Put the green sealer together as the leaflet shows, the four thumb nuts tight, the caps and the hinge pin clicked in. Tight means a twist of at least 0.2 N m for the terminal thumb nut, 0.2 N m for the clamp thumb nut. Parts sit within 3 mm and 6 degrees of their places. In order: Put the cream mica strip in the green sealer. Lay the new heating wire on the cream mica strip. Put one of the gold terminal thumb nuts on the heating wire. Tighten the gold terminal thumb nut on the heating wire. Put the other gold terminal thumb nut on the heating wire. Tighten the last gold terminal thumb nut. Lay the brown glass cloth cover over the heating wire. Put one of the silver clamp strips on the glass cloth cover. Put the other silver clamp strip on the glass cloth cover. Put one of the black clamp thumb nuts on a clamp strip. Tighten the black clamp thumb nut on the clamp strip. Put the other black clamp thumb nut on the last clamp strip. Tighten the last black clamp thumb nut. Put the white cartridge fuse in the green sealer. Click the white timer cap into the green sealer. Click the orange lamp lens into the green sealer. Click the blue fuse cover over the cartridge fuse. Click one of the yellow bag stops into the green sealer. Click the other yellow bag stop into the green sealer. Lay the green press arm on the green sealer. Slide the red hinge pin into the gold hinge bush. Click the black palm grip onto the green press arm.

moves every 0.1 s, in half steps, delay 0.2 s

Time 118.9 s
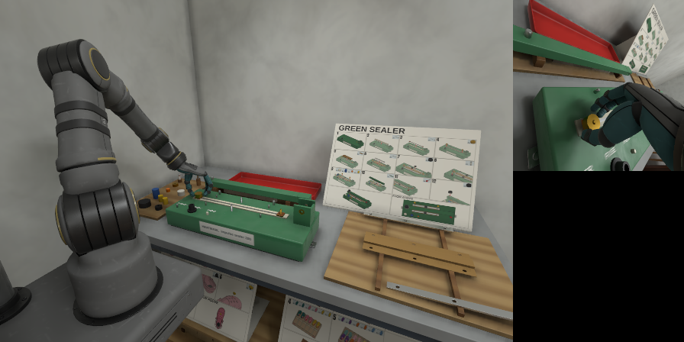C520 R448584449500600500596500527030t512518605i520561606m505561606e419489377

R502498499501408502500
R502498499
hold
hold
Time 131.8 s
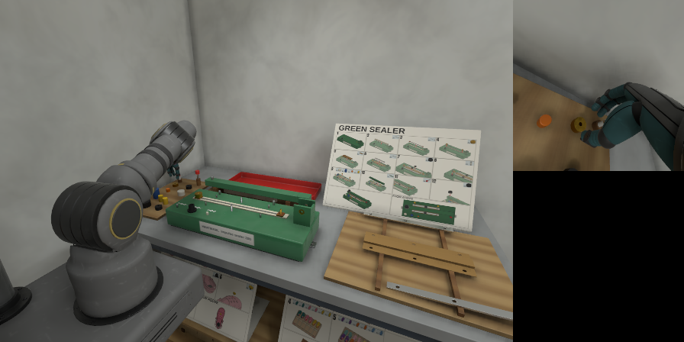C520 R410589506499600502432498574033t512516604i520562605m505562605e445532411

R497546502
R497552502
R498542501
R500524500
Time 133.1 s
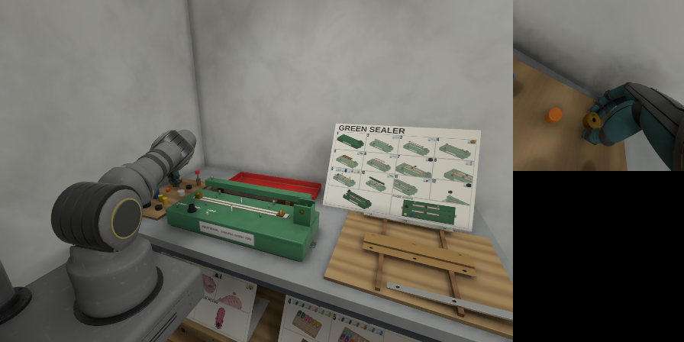C520 R409598506499600501432498574025t512520605i520558605m505557605e443538412

Rt500506500i500496500m500497500
Rt500501499i500495500m500501500
Rt501505499i500499500m500498499
Rt501509497i499498499m500496498
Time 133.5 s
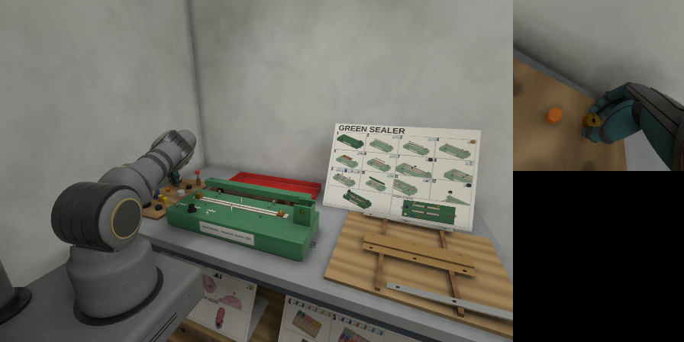C520 R409598506499600501432498574020t512522605i520554605m505554606e443538412

Rt501513497i499497499m500495498
Rt501514496i499496498m500495498
R507486496
R519462489500502500500t501512497i499495498
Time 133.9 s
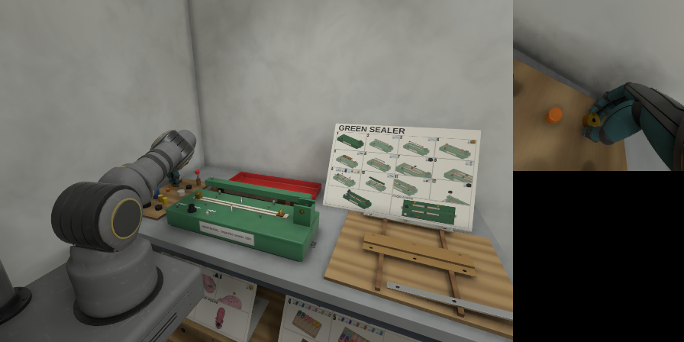C520 R409598506499600501432498574018t513523605i520554605m505553605e443538412

R544448473t501509498i499495499
R575452450500504500500t500508498i499496499m500496499
R601464431500506500500i499495499
R615474420500508500500t500510498m500495499
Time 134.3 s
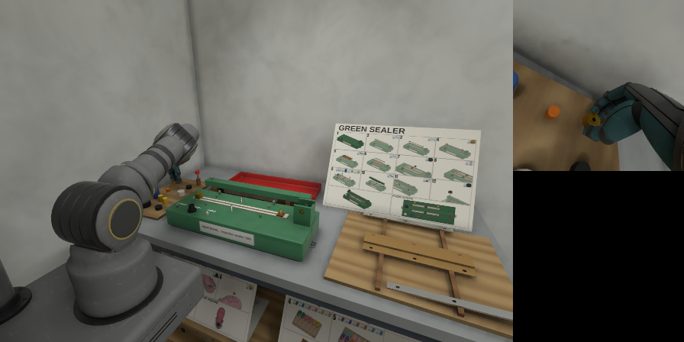C520 R413593504499600501433498574018t513524604i520555605m505553605e447533411

R621478417500508500500t501511497m500495498
R621478417498508501500i499494499m500494498
R621478417498506501500
R619478416498506501500t500511497e572466414
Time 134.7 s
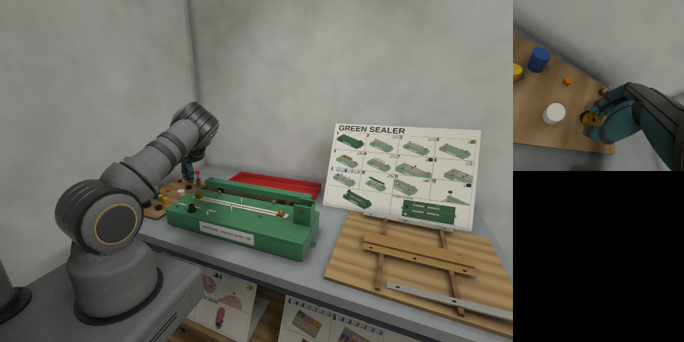C520 R431589491499600502436498577018t513524605i520555605m505553605e462520400

R618480414498506501500e565472411
R615480411498506501500e558474406
R614480410499506498500e548476405
R613480408499506498500
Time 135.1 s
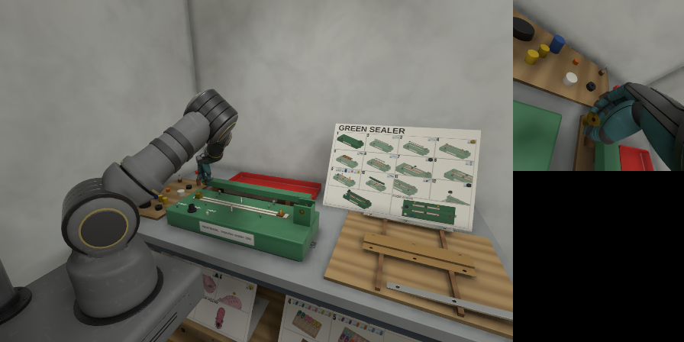C520 R450585477499600502439498579017t513524604i520555606m505553605e474513386

R611480405499506498500
R608480404498506501500
R606478401498506501500
R606480401498508501500
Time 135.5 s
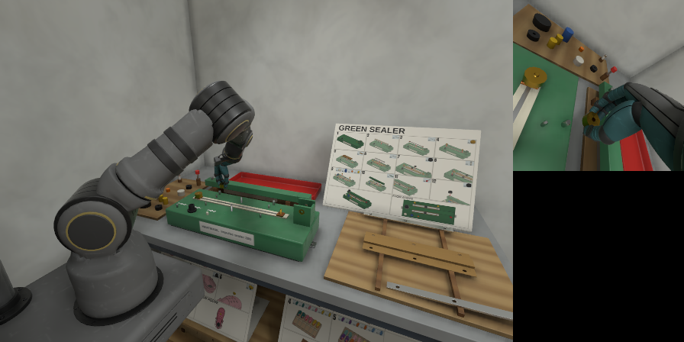C520 R468582462500600502442498582017t513524604i520555606m505553605e481510370

R602480398
R601480396500506500500
R601480396500506500500
R600480395500506500500
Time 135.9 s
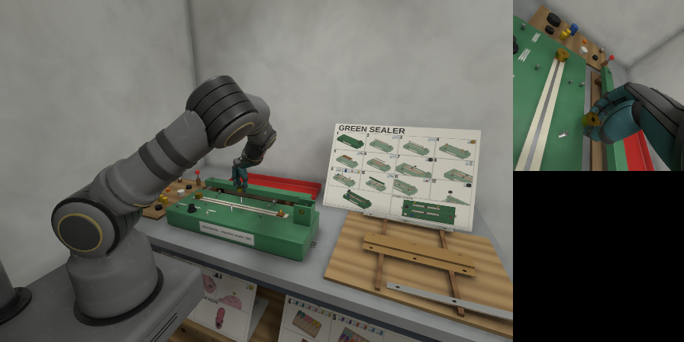C520 R485579446499600502446498584017t512524604i520555606m505553605e484508354

R598482396498506501500
R598482396498506501500
R588492409498506501500e502516445
R570512430
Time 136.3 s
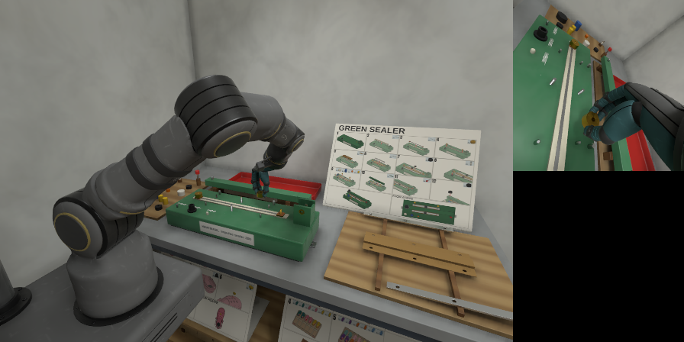C520 R501576428499600502448498586017t512524604i520555606m505553605e484507341

R545524454
R523522477500502500500t501507498i500495498m500497498
hold
hold
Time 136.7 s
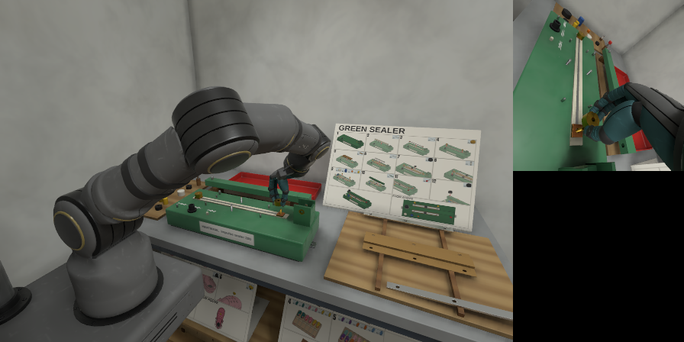C520 R512577417499600502450498587017t512524604i520555606m505553605e485510333

Ri499496499m499497499
hold
hold
R500502504
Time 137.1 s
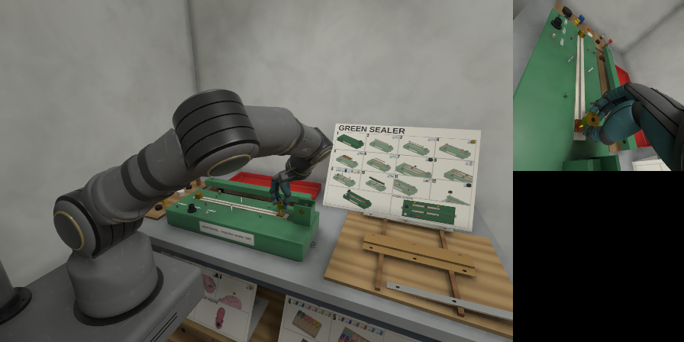C520 R512578416499600502451498587017t512524604i520554605m505553605e485511332

R503506505
R503508505
R502510503
R501510502
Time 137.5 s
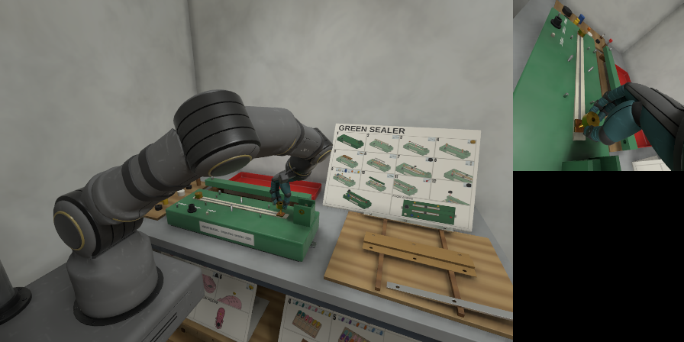C520 R513579416499600502451498587017t512524604i520555605m505553605e485511333

R500510500
R500510500
R500508500
R498508501
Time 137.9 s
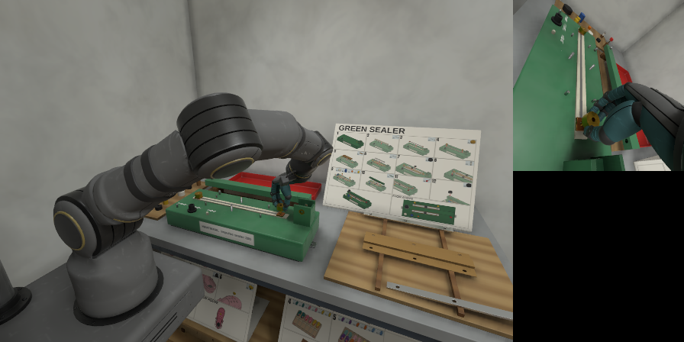C520 R513581416499600502451498587017t512524604i520555605m505553605e486512333

hold
hold
hold
hold
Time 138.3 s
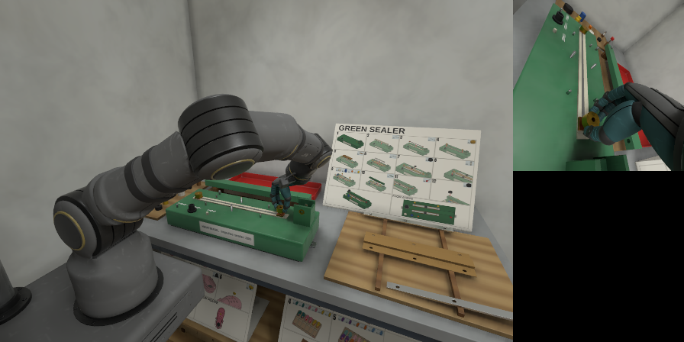C520 R513582416499600502451498587017t512524604i520555605m505553605e486513333

R501498502
R501500502
R501504502
R500506500
R500508500500504500500
R500506500500510500500
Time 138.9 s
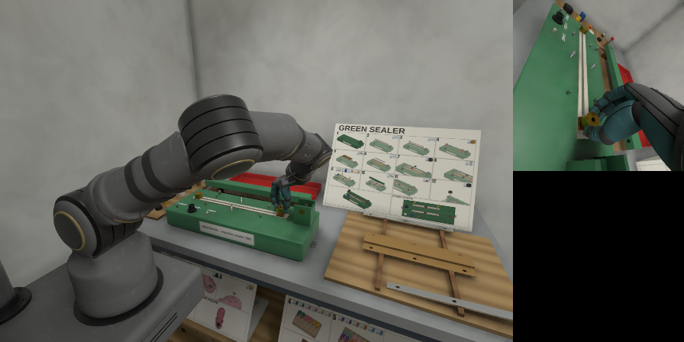C520 R513582416499600502451498587017t512524604i520555605m505553605e486513333

R501504502500520500500
R500500500500538500500
R500500500500562500500
R500500500500582500500
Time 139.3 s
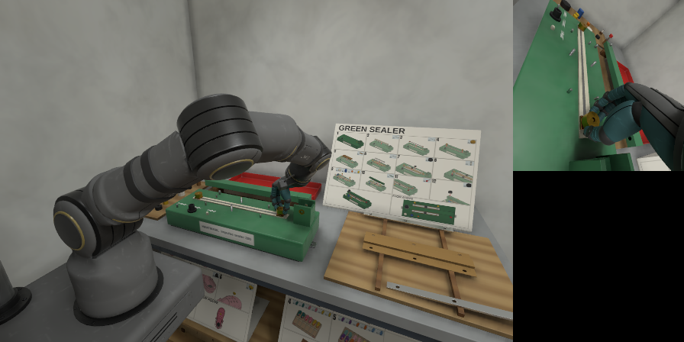C520 R513583416499600502455498589017t512524604i520554605m505552605e486512332

R500502500500592500500
R502502499500596500500
R502502499500596500500
R502500499500580500500t501510498i499495498
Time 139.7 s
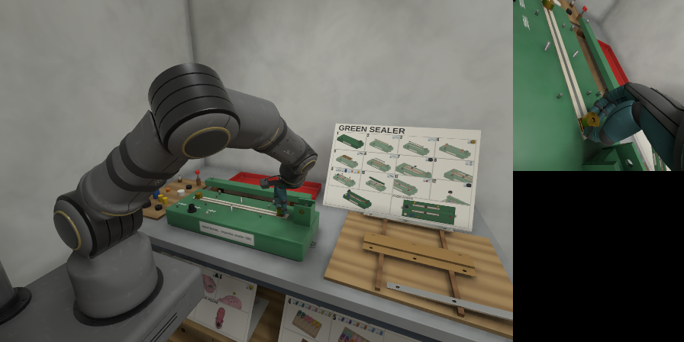C520 R513583416500600502493498600017t512523604i520554605m505552605e478503331

R502500499500550500500t502511498
Ri499494498m501497499
hold
hold
